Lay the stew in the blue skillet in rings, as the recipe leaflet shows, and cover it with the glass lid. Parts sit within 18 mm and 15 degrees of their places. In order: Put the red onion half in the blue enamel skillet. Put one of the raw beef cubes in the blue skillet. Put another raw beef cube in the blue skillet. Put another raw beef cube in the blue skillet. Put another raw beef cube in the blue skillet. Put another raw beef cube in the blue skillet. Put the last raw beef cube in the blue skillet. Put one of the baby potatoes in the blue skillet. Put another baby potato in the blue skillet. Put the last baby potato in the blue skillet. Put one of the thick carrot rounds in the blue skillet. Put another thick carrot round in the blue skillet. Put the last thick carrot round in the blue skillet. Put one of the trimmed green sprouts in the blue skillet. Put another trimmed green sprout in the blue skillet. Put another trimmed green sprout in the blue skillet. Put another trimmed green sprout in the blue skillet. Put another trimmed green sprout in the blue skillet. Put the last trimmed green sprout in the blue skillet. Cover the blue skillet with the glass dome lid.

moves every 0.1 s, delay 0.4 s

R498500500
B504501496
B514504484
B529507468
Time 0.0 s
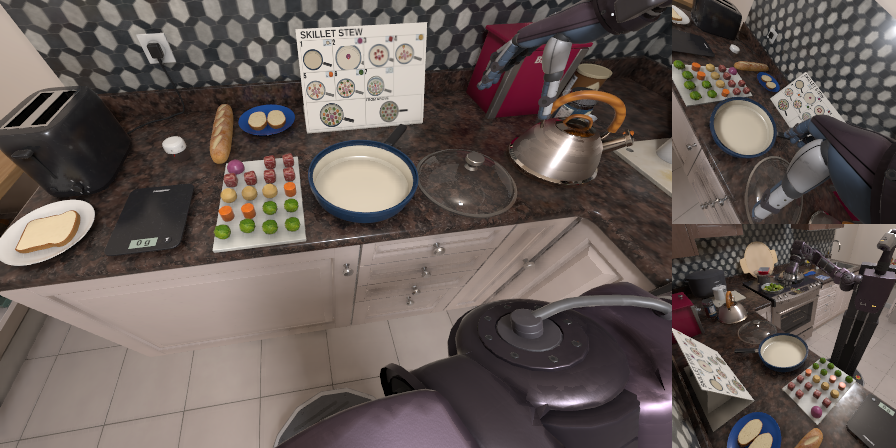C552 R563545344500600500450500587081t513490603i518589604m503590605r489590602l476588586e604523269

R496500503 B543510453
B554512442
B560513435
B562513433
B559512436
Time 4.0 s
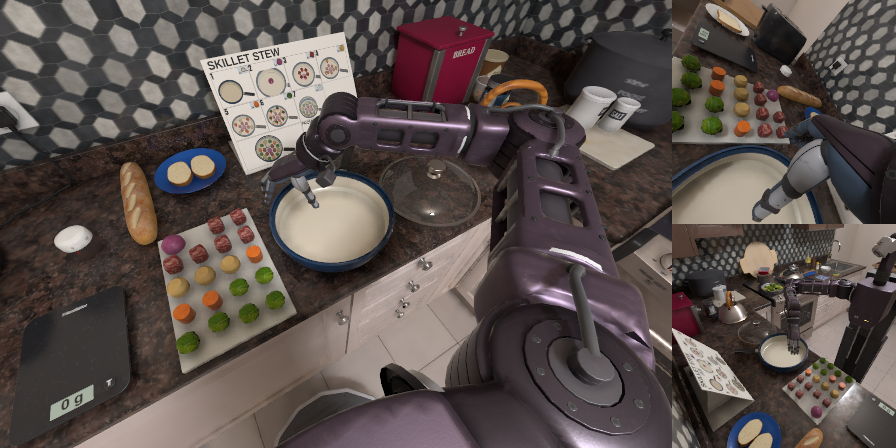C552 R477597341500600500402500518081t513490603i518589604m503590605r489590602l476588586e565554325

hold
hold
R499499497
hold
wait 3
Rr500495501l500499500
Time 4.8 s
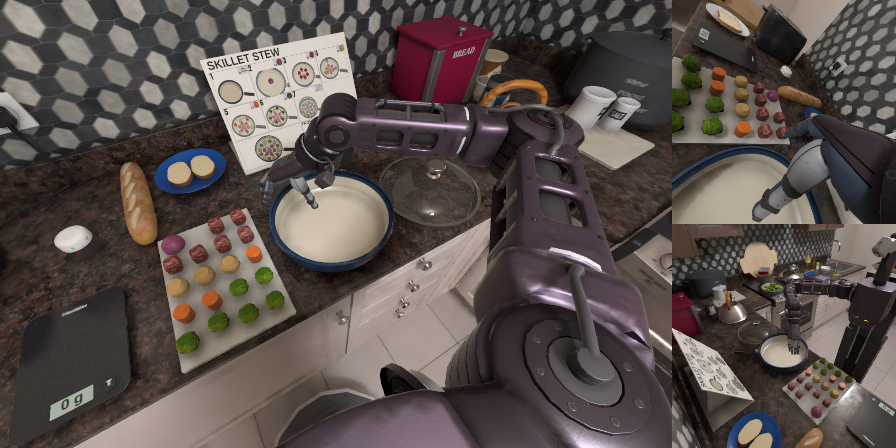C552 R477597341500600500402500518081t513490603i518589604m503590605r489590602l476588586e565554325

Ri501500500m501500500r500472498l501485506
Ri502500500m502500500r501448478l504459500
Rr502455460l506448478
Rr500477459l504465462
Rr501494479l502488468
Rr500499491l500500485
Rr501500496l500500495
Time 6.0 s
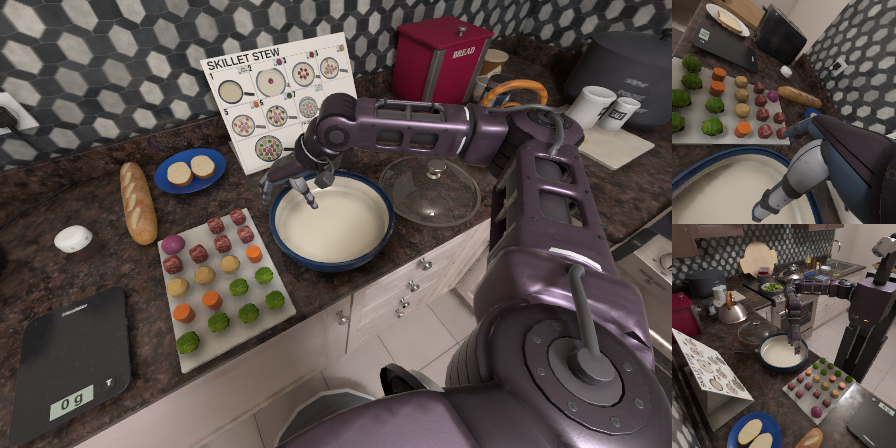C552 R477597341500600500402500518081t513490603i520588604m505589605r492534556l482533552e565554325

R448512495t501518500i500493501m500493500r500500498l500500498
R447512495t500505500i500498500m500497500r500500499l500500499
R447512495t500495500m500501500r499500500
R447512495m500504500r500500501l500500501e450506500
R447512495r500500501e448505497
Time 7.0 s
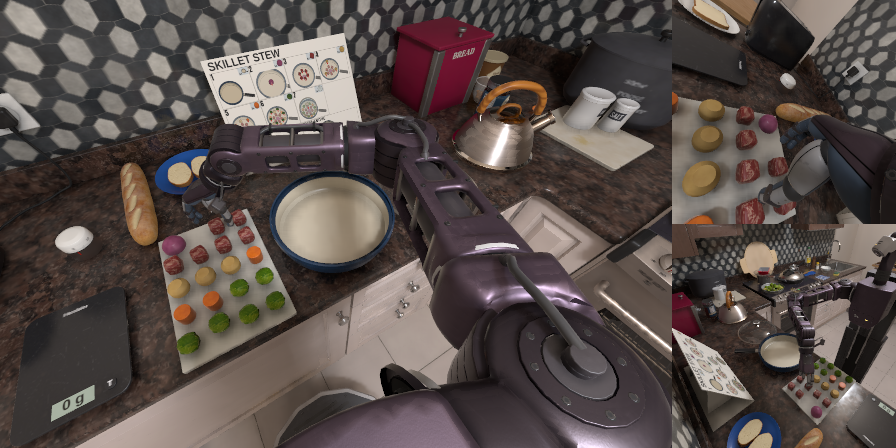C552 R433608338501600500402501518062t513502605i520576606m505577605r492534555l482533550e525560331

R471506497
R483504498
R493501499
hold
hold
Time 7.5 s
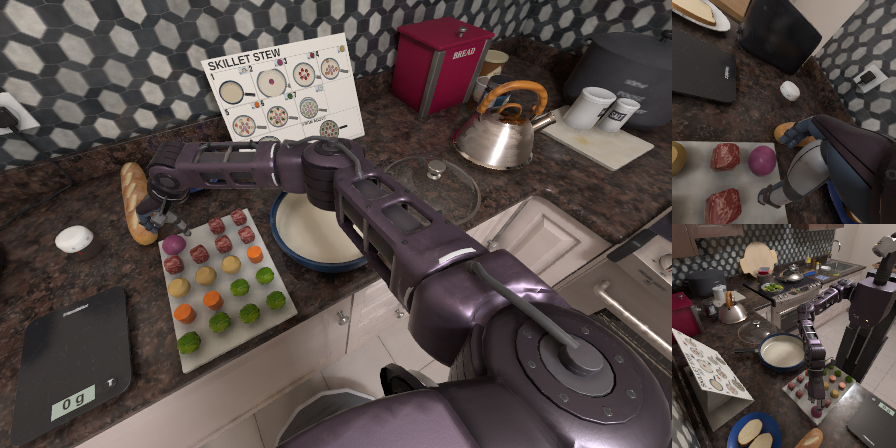C552 R409614336501600500402501518062t513502605i520576606m505577605r492534556l482533550e500564323

hold
R500512499
R500524499
R501529499
R501523499
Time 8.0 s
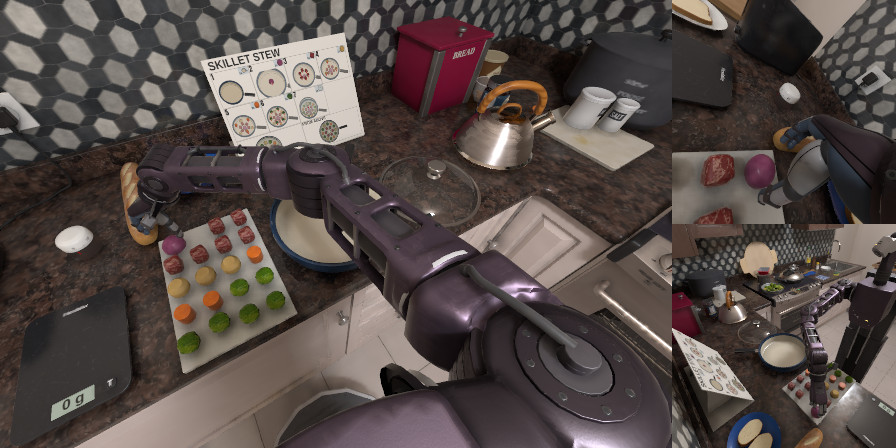C552 R406615336500600500402500518062t513502605i520576606m505577605r492534556l482533550e495564321

R501514498
hold
hold
hold
Rt500503500i500496500m500495500
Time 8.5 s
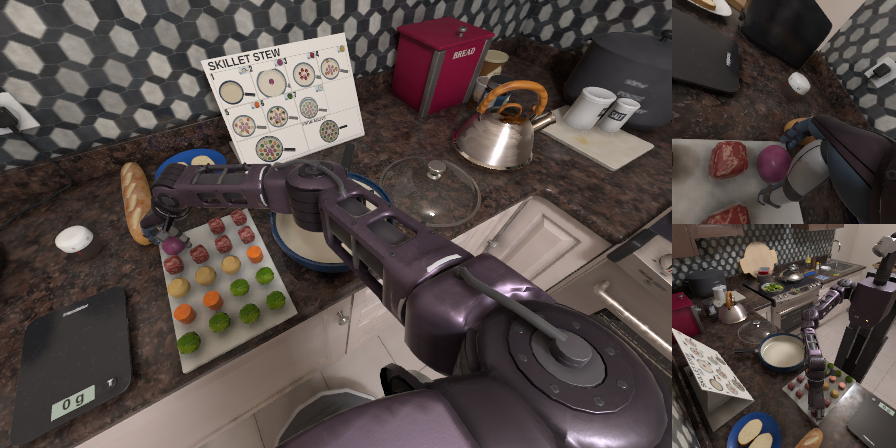C552 R407625336500600500402500518062t513502605i520576606m505577605r492534556l482533550e494570319

hold
Rt500503500i500496500m500495500
Rt500503500i500496500m500495500
Rt500503500i500496500m500495500
Rt500503500i500496500m500495500
Rt500503500i500496500m500495500
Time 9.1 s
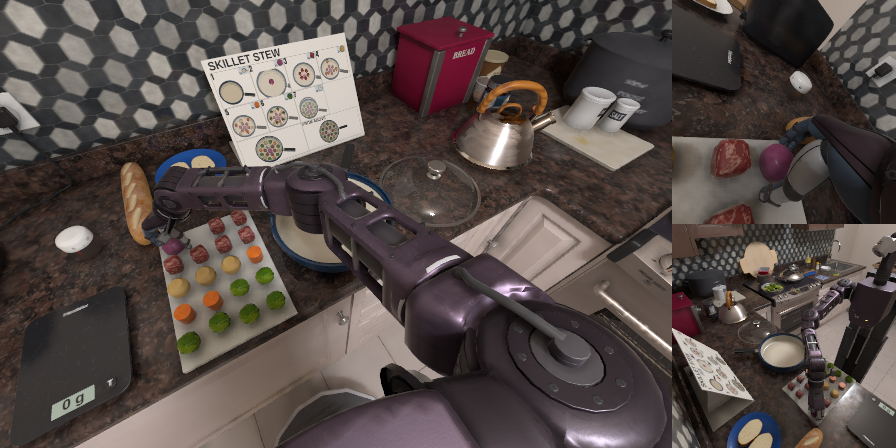C552 R407626336500600500402500518056t513504605i520573606m505573605r492534556l482533550e494571318

Rt500503500i500495500m500495500
Rt500503500i500495500m500494500
Rt500499500i500494500m500499500
Ri500494500
Rt500505500i500499500m500497499
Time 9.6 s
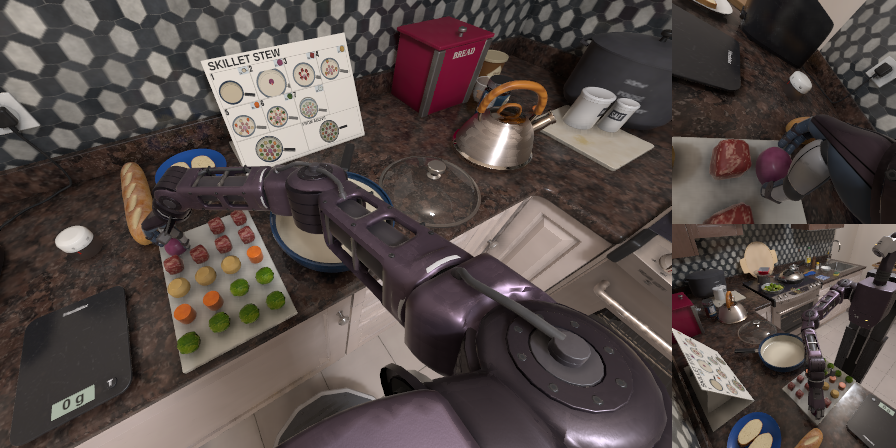C552 R407626336500600500402500518045t513508605i519567606m505565606r492534556l482533550e494571318

Rt500511499i500498499m500495498r500500498l501500498
Rt501512499m500495499
R499498499i500496499m500495499r500500497
R499489499t500510499i499494499m500494499l501500498
R501477499r500500498
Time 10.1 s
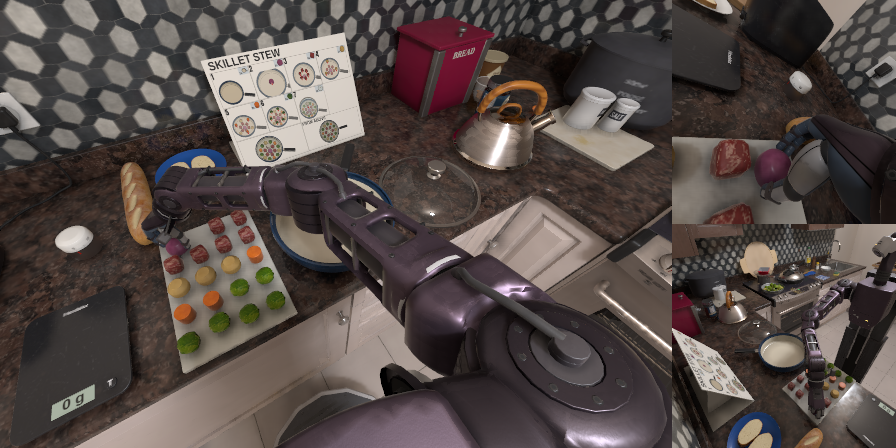C552 R407626336500600500402500518043t513507605i520562606m505562605r492534555l482533550e494571318

R507463500r500500498l500500498
R515456502e520475516
R531466505i500496499r500500498l500500498e533478521
R545483507
R554494509r500500498l500501498
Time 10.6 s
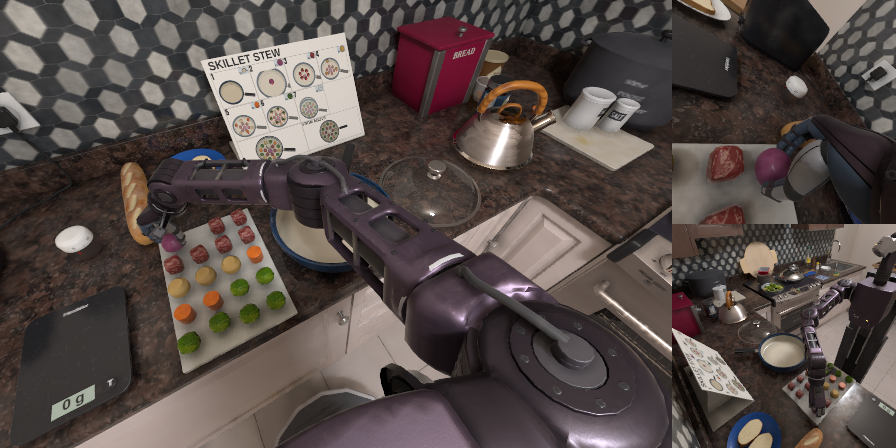C552 R407620336500600500402500518040t513509605i520562605m505562605r492534552l483533547e495569319

R557498509
R556500508
R556501508r500501499l500501499
R556501509e555498501
R556501509e552496498
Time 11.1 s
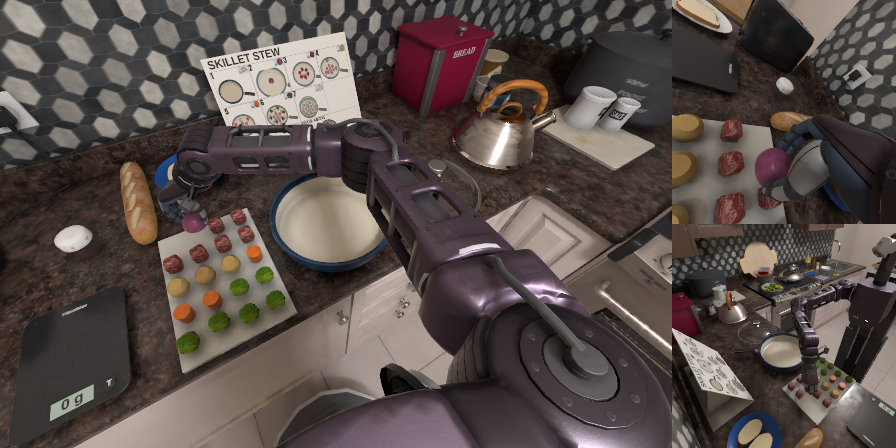C552 R426608339500600501402499518040t513509605i520562605m505562605r492534549l482533544e513560329

R556500509e552497494
R555500509r499501499l500501500e550496491
R555500509
R555500508
R555500508
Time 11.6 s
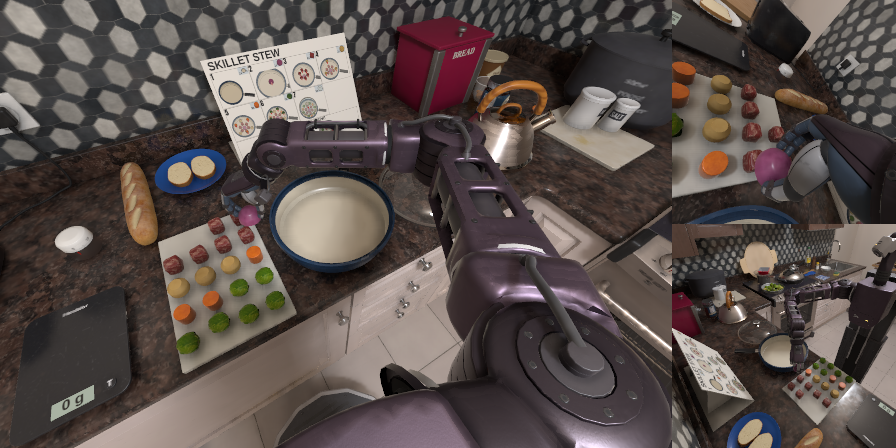C552 R455608344500600500402500518040t513509605i520562605m505562605r492534548l482535543e541560331

R554500508
R551505508
R546511507
R530516505
R513518502
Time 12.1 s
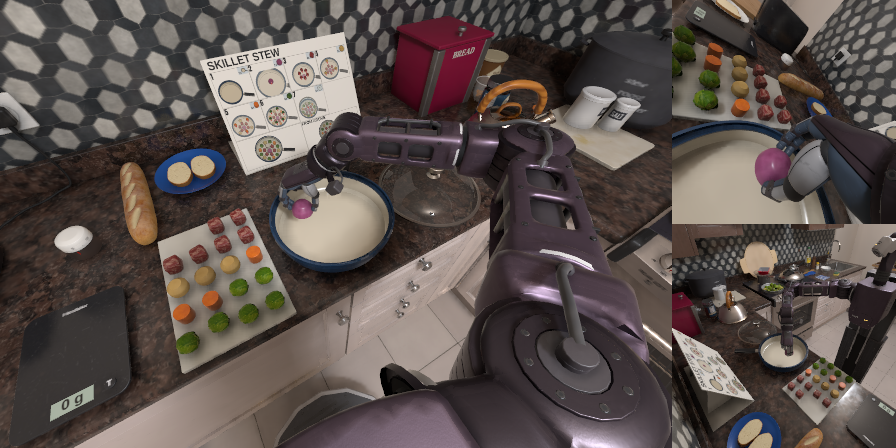C552 R483608350500600500402500518040t513509605i520562605m505562605r491535547l482535543e566559324

R501512500
R499505499
R499500499
hold
hold
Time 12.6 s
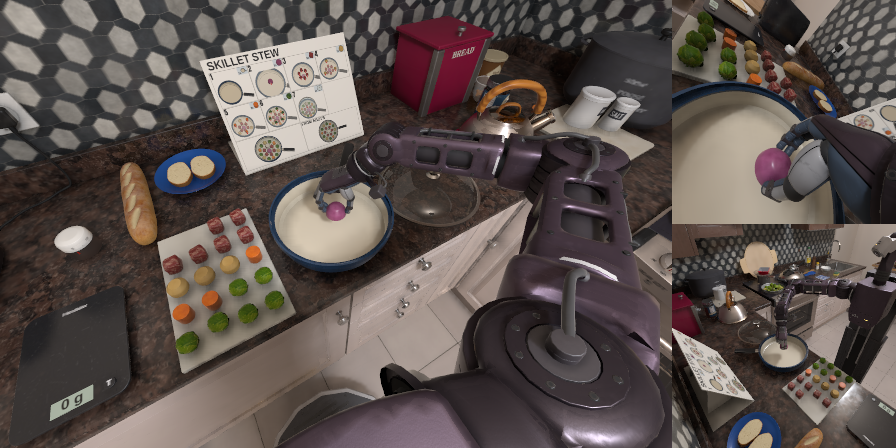C552 R499615352500600500402500518040t513509605i520562605m505562605r491535547l482535543e578559317

R498510498
R496520498
R496522498
R497517498
R499510498
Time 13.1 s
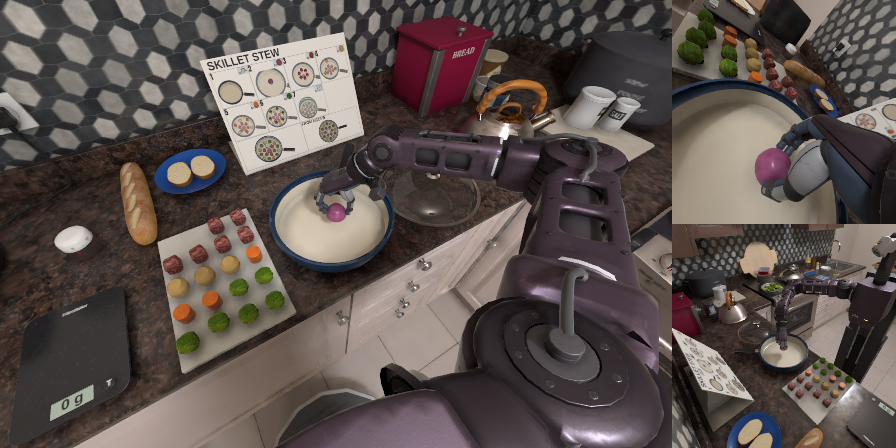C552 R499616353500600500402500518040t513509605i520562605m505562605r491535547l482535543e578559317

hold
hold
hold
Rt501505500i500498500m500497499
R499499499t499500500i500499500m500499500
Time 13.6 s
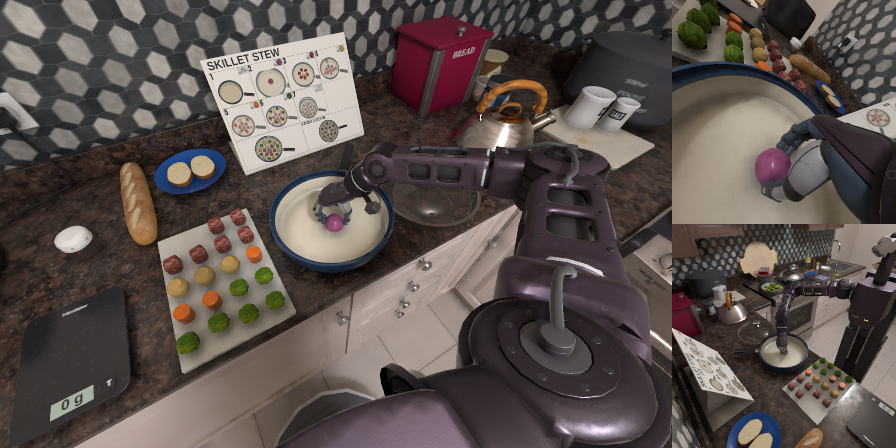C552 R498625352500600500402500518040t513509605i520562605m505562605r491535547l482535543e576563317

Rt500498500i500502500m500502500
Rt500496500i500504500m500505500
Rt500492500i500512500m500514500r500500501l500500501
Rt500496500m500511500r500498503l501498504
Rt500499500r500499505l500499503
Rt500502500r500499503l500498504
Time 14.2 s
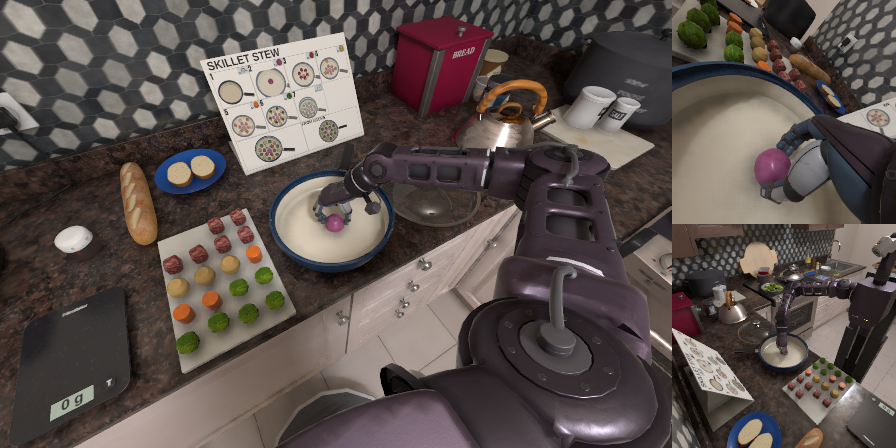C552 R498624352500600500402500518043t513507605i520563605m505563605r491535547l482535543e576563317

R499494499r500500502l500499503
R499484499r500500502
R496471499500502500500e503488500
R491459499500506500500r500500502l501500501e501483502
R479463500500511500500r500500502
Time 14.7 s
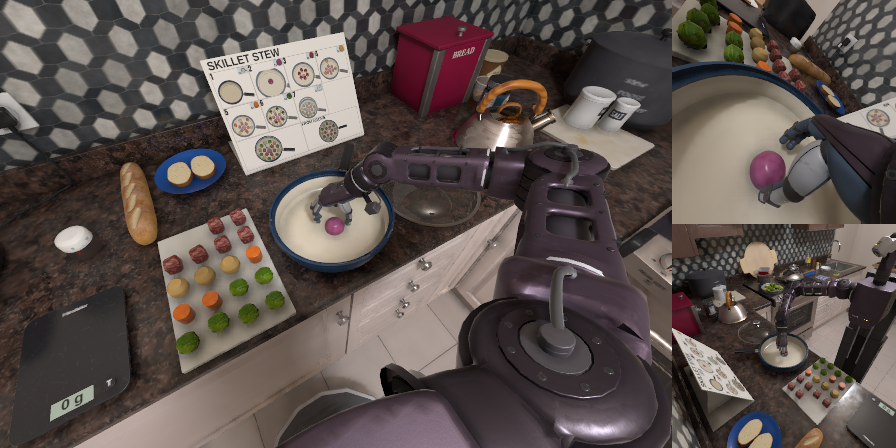C552 R498624352500600500402500518059t513503605i520574605m505575605r491534552l481533547e576563317

R463478501500516500500
R451493502500518500500l500500501
R446500502500519500500
R446502502500520500500
R447502501500520500500
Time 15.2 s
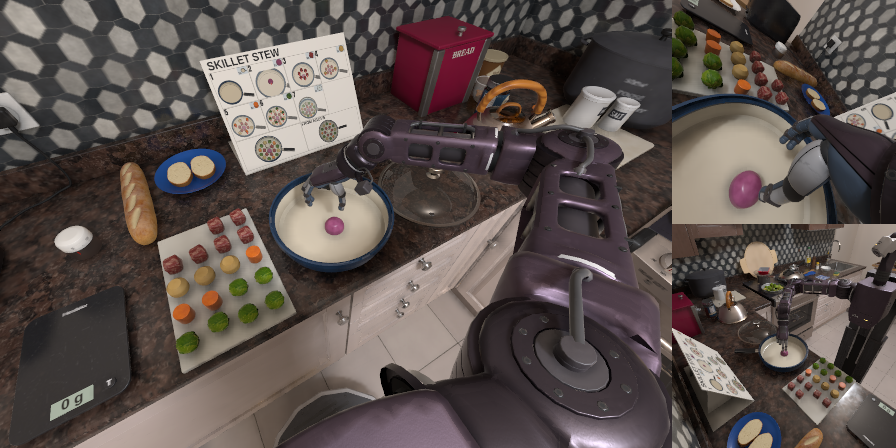C552 R492609352500600500404500529058t513504605i520574605m505575605r491534555l482533549e575557319

R446502501500520500500
R447502501501520500500
R448503501501519501500
R451504501500518501500e445505501
R461506500500516500500e454504498
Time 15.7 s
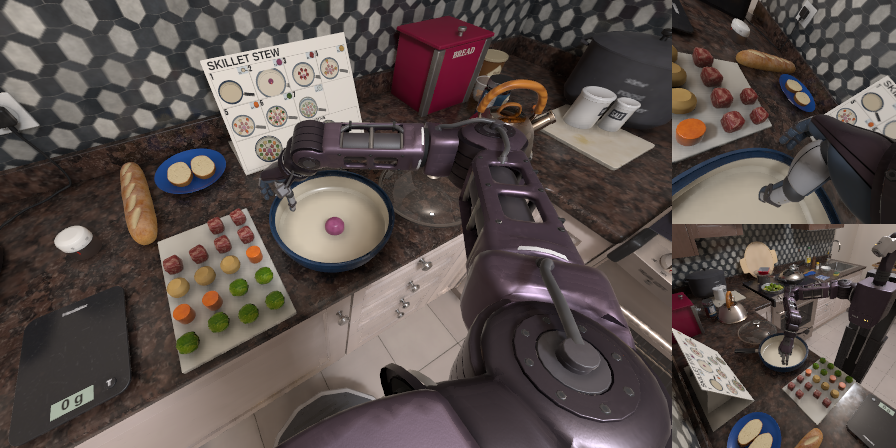C552 R466609353501600500419501559058t513504605i520574605m505575605r491534555l482533550e554560328

R475509499501512500500e468505497
R488509499501507500500
R496505500
hold
hold
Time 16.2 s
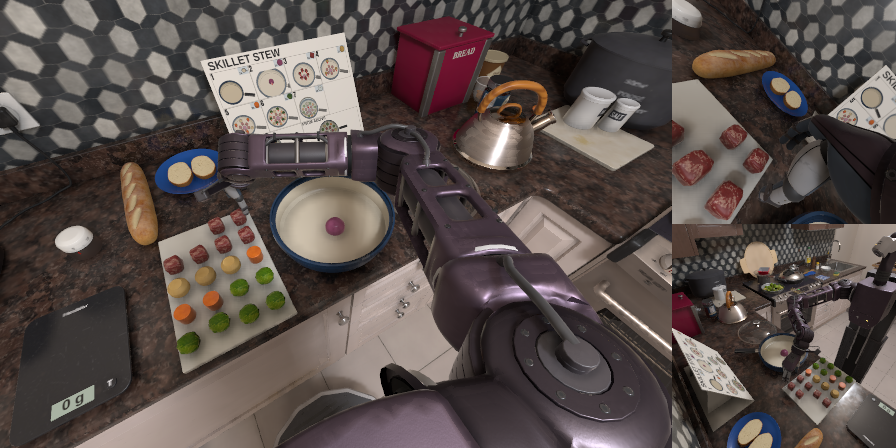C552 R443612354500600500441501581058t513504605i520574605m505575605r491534555l482533550e526564331

hold
R499511498t500504500i500494500m500495500
R499522498
R499525498t500504500i500495500m500495500
R498520499t500504500m500496500
R499511499t500501500m500499500
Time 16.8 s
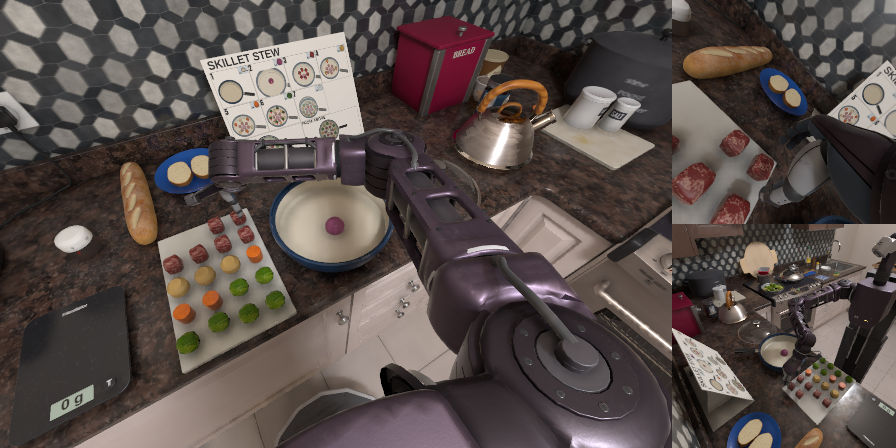C552 R441613355500600500444500583058t513504605i520574605m505575605r491534555l482533550e522565330

R499504498t500506500i500496500m500497499r500500499l500500499
Rt500501500i500499500m500498500r500500501
Rt500506500i500497500m500496500r500500499
Rt499499500i500501500m500501500r500500501l501500500
Rt499504500i500495500m500495500
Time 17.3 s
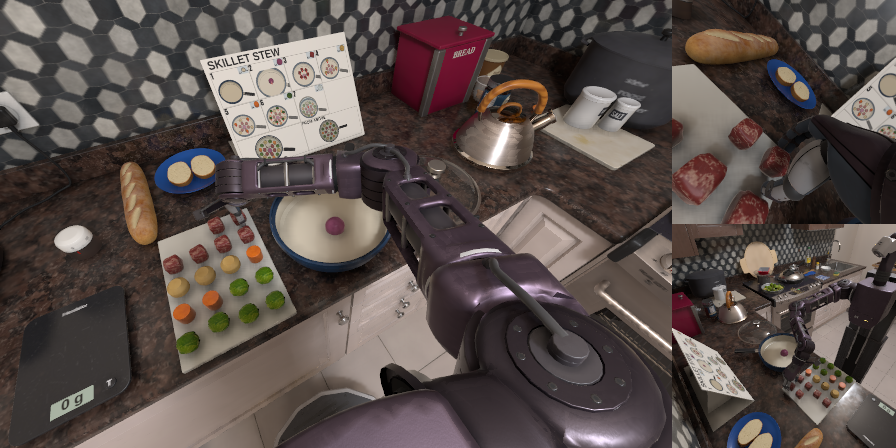C552 R440623355500600500444500583047t513509605i520568605m505568606r491534555l482533550e521570328

Rt500504500i500495500m500495500
Rt500505500i500495500
Rt500505500i500495500m500495500
Rt500505500i500495500m500495500
Rt500505500i500495500m500495500
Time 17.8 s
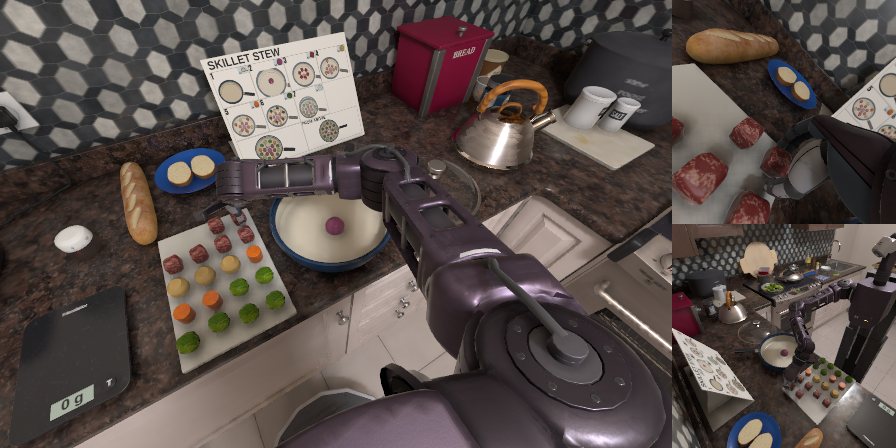C552 R440623355500600500444500583037t512514605i520564605m505564605r491534556l482533550e521571328

Rt500502500i500499500m500499500
R500500499t500507498i499498499m500498499r500500499
Rt501511497i499496499m500496498r500500497l500500498
hold
R500494499i500495499m500495498l500500498
R500484499r500500498l501500498
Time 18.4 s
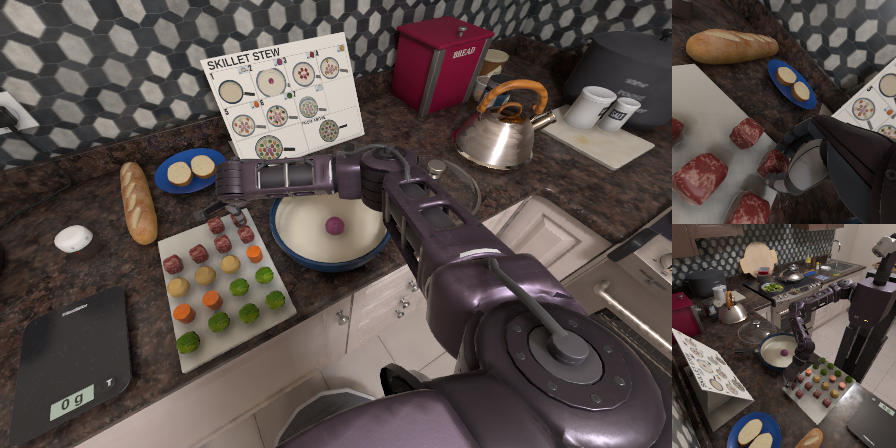C552 R440623355500600500444500583026t513519605i520558605m505558606r491534556l482533550e521571328

R502470498500499500500r500500498
R508458497500498500500e511475507
R521460495500496500500i499495499r500500498l500500498
R538475493500495500500
R550490491500495500500
R555496490499495500500r500501498l500501499
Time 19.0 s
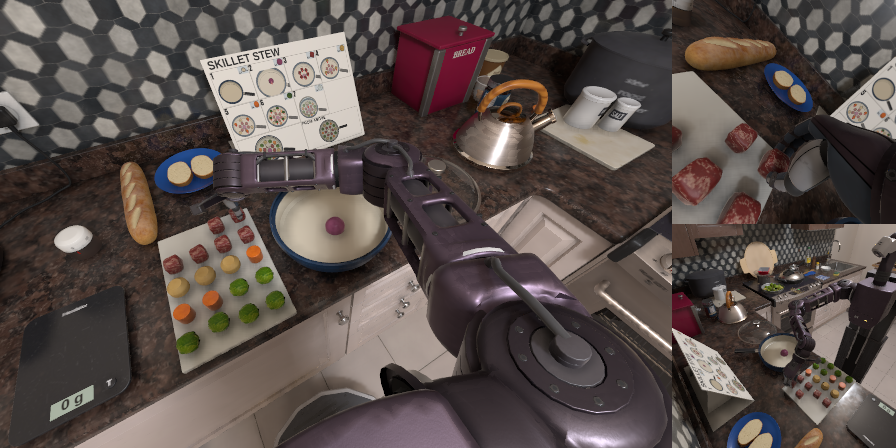C552 R440617354500600500444500583025t513520604i520557605m505558605r492534552l483533546e522568329

R555499490499494499500
R555500490500494499500
R554501489500494500500
R555501489499495500500r500501499l500501499
R555500490499495499500
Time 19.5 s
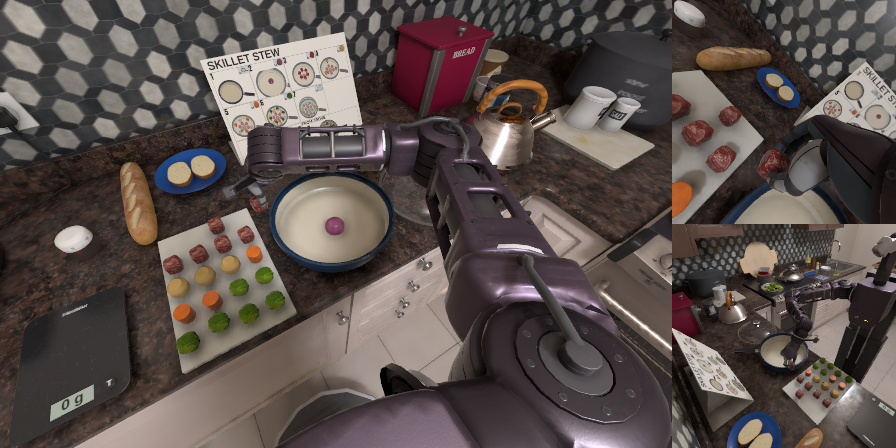C552 R459606352499600500437499578025t513520604i520557605m505558605r492534549l482533544e543561331

R555499490500495499500
R553503490500494500500
R549508491500494500500
R537514493499496499500r499501499
R520518496499497499500
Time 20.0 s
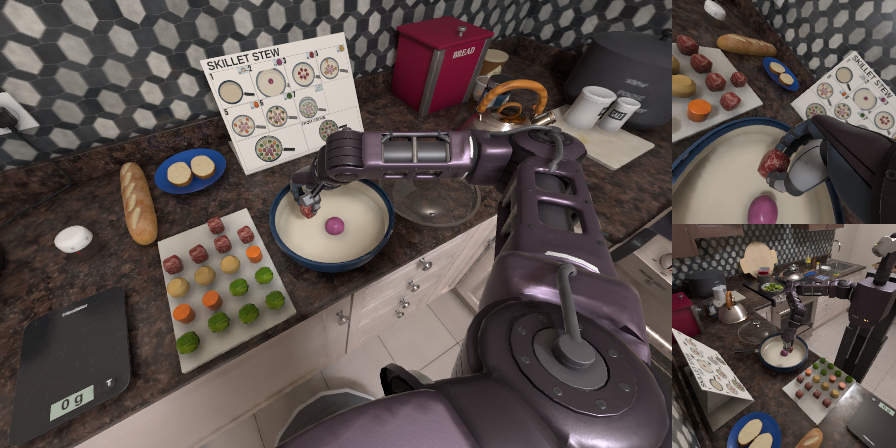C552 R488606347500600500430500571025t513520604i520557605m505558605r492535548l482535543e571559321

R505516499
R500509500500499500500
hold
hold
hold
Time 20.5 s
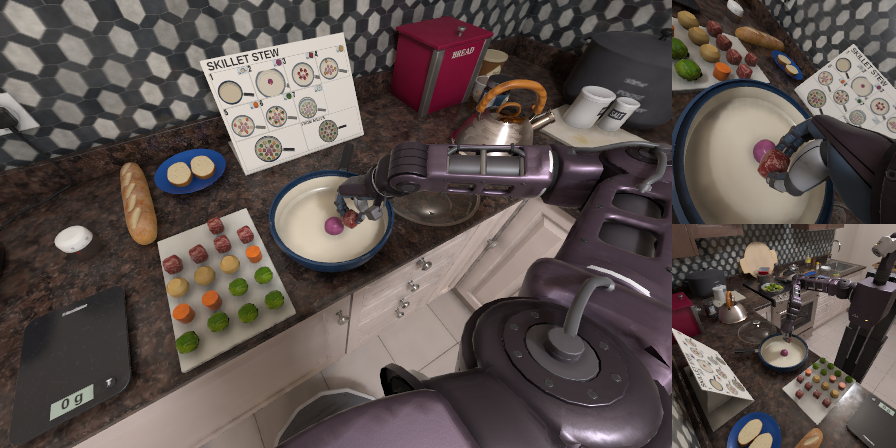C552 R509611344500600500424500565025t513520604i520557605m505558605r491536547l482535543e589555308

hold
hold
R498500500
hold
R498500500
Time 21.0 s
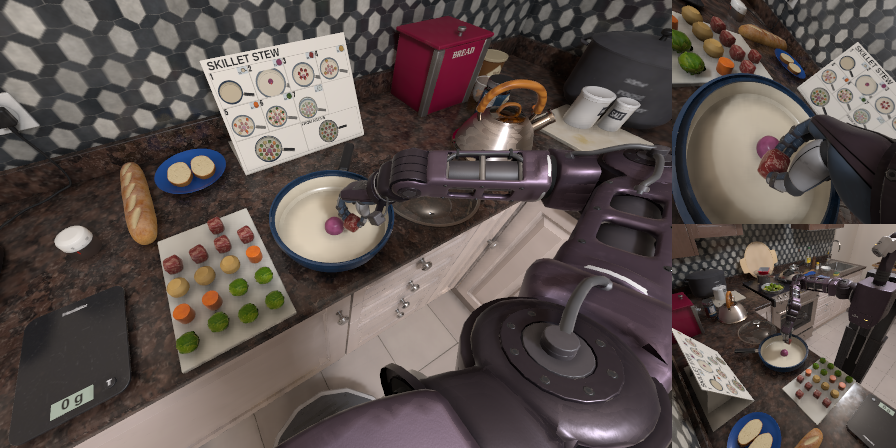C552 R509613344500600500424500565025t513520604i520557605m505558605r491536547l482535543e589556307

hold
hold
hold
R499507499
R499515499
R499523500
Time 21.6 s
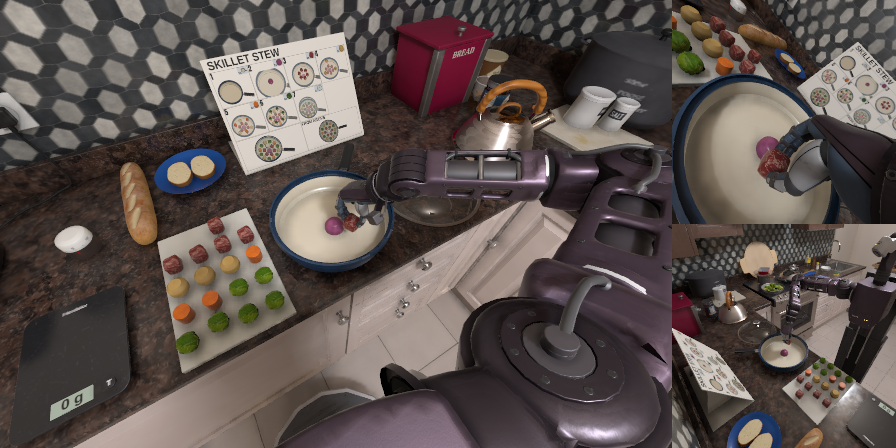C552 R509614344500600500424500565025t513520604i520557605m505558605r491536547l482535543e589556308

R499525500
R500521499
R500513499
R499506499
hold
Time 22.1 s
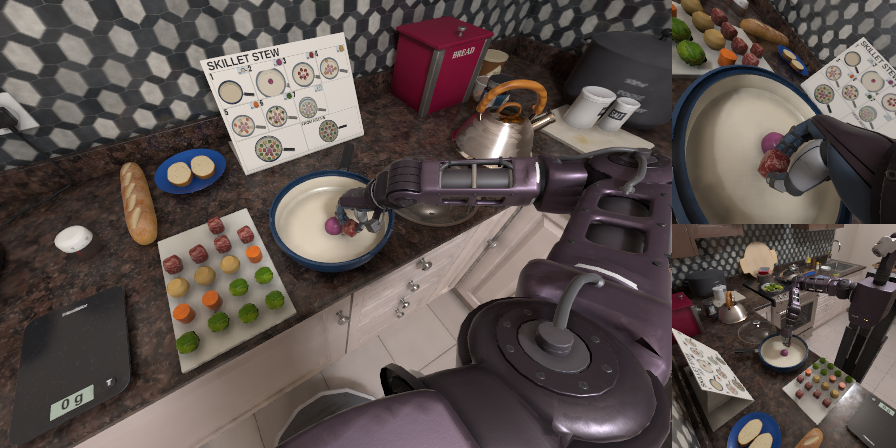C552 R509620344500600500424500565025t513520604i520557605m505558605r491536547l482535543e588557308

hold
hold
hold
hold
hold
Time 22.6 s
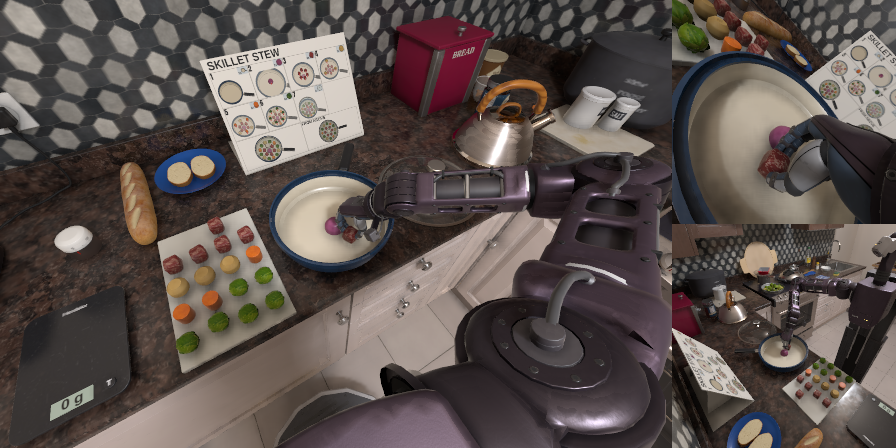C552 R509625344500600500424500565025t513520604i520557605m505558605r491536547l482535543e587560309

hold
Rt500505499i500497499m500498499
Rt499500500i500499500m500499500
Rt500498500i500502500m500502500
Rt500497500i500503500m500503500
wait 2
R500494499t501500500i500502500m500501500r500500503l500498502
R500484499r500499503l501498503
R496470499500501500500r500498506l500499504
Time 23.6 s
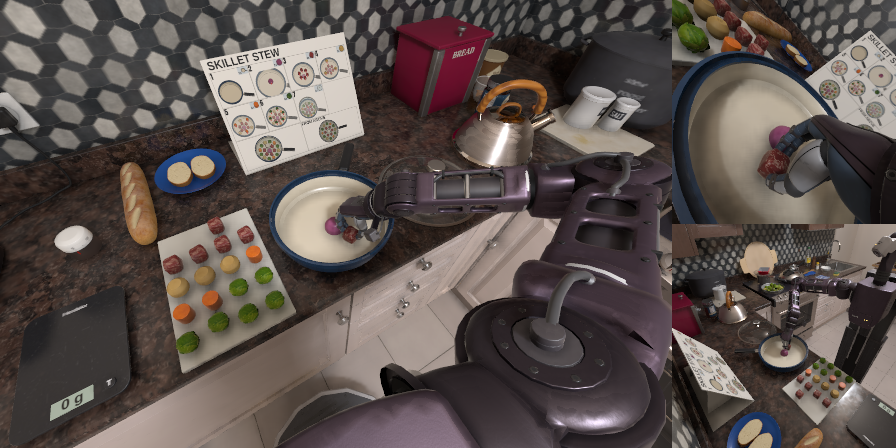C552 R509625344500600500424500565029t512518604i520559605m505560605r491536547l482535543e587560309

R490458499500502500500e501486502
R478461499500504500500r500500503l500500502e488491512
R460477498500505500500t499500500r500500502
R447493497500506500500l501500501
R441501498500507500500l501500501
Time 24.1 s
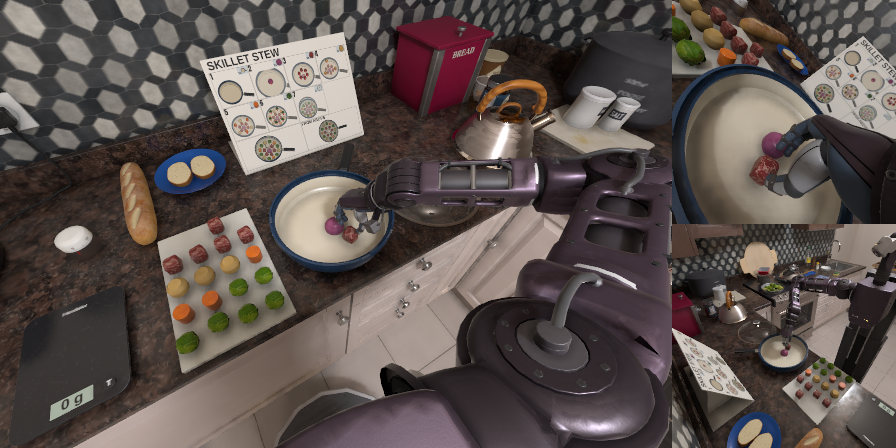C552 R508617344500600500424500565032t513517604i520562605m505561605r491534552l482533547e588558308

R442503498500508500500r500500501l500500501
R443503497501507500500l500500501
R443502496501507500500l500500501
R443502496500507500500e439502517
R445503496500507500500e441488514
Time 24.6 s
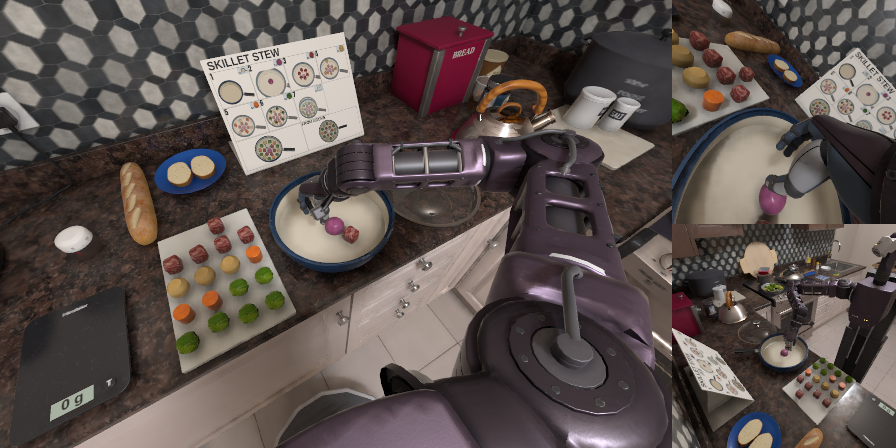C552 R486609343500600499431500573032t512517604i520562605m505561605r491534555l482533549e573559320

R447503497501506500500e442479510
R458505497501505500500e453485504
R474508498501504500500e470497500
R488509499e486503499
R497505499500501501500
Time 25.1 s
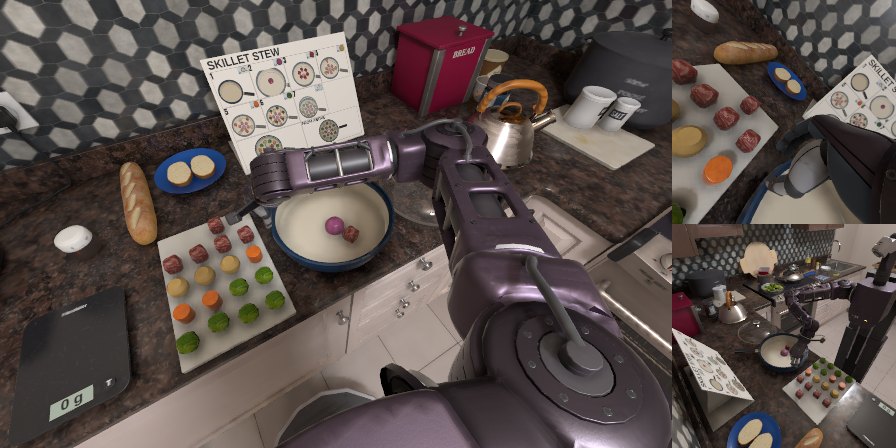C552 R458611342500600499441501581032t512517604i520562605m505561605r491534555l482533550e542561331

hold
R500499498
hold
hold
hold
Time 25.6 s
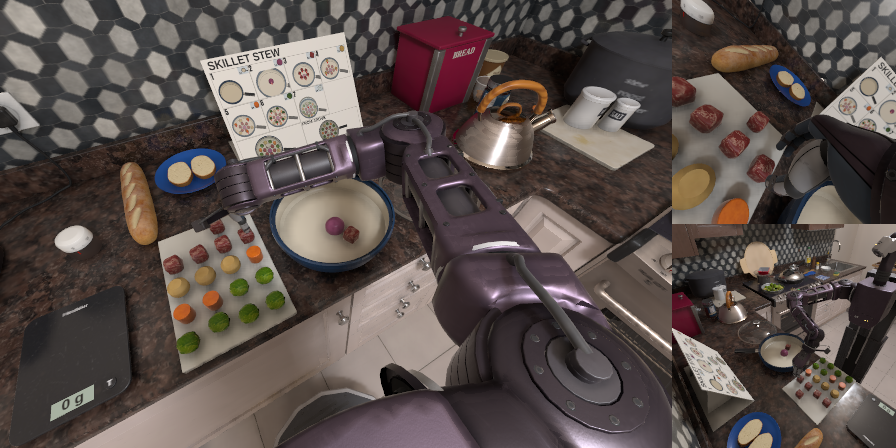C552 R448614342500600500445500584032t512517604i520562605m505561605r491534555l482533550e528559331

hold
hold
R500500498
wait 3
R499510499t500494500i500506500m500506500
R499520499
R498524499
R498520499
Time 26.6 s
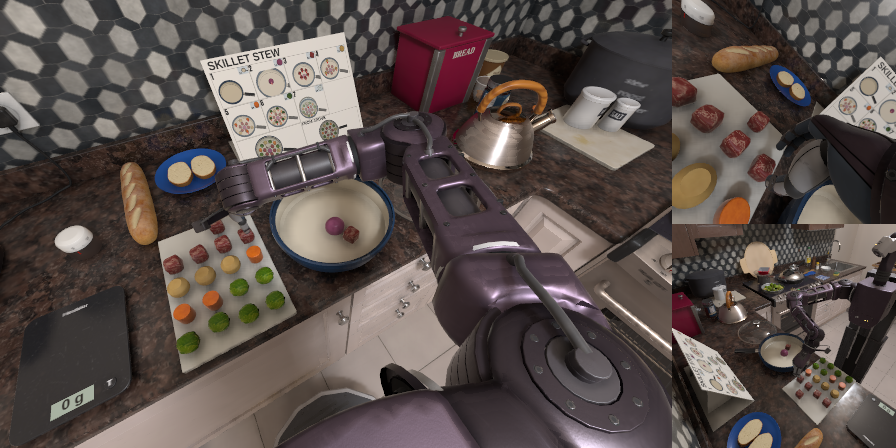C552 R448614341500600500445500584032t512517604i520562605m505561605r491534555l482533550e528559332

R499511498
hold
hold
hold
Rt500506500i500495500m500495500
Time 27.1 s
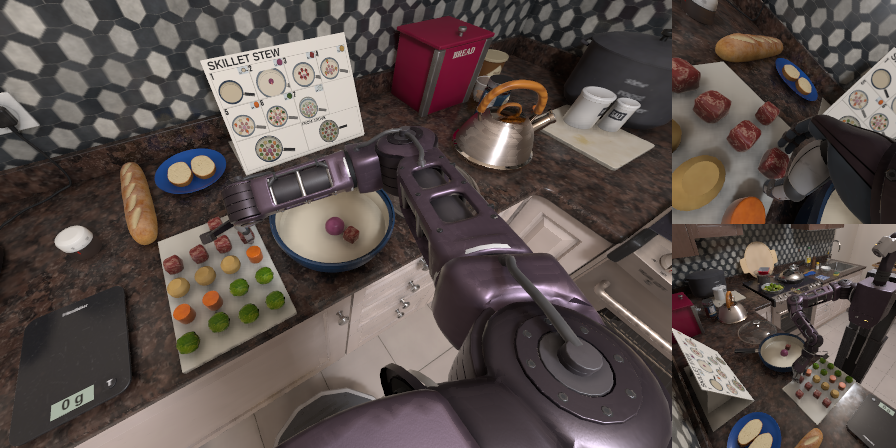C552 R447624341500600500445500584044t512511604i520568605m505567605r491534555l482533550e527564331

hold
Ri500495500m500495500
Rt500504500i500495500m500495500
R499500499t500504500i500495500m500495500
Rt500504500i500495500m500495500
Rt500504500i500495500m500495500
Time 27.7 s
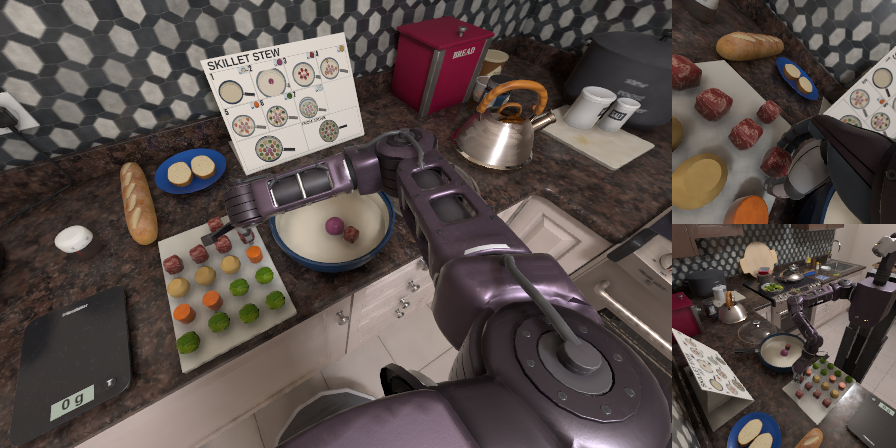C552 R448624341500600500445500584037t512515604i520564605m505564605r491534555l482533550e527565331

Rt500501500i499499500m500499500
Rt501506499i499498499m500498499r500500499
Rt501510498i499497499m500497499r500500497l501500498
R500498499m500496499
R500488499t501510498i500495499m500495498
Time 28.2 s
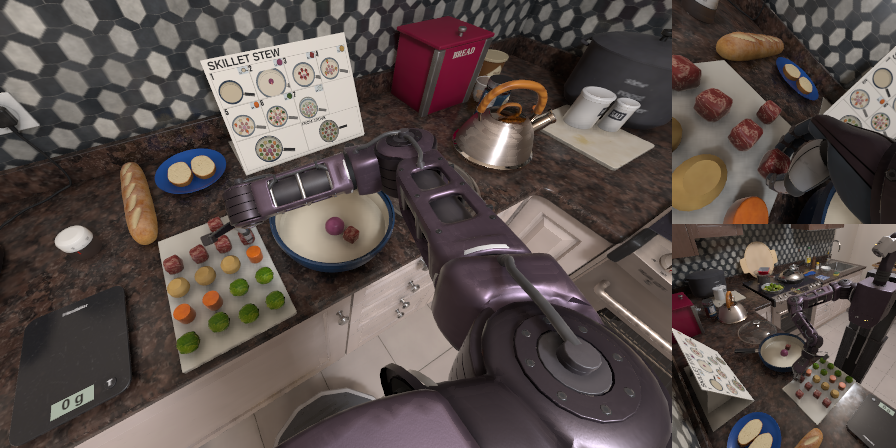C552 R447624342500600500445500584027t512518605i520558606m505558606r491534555l482533550e527565331

R501475499r500500498l501500498e503483503
R508461501500502500500r500500498e509468505
R518456503500503500500r500500498l500500498
R535467508500505499500
R549484511500505499500r500500498l500500498
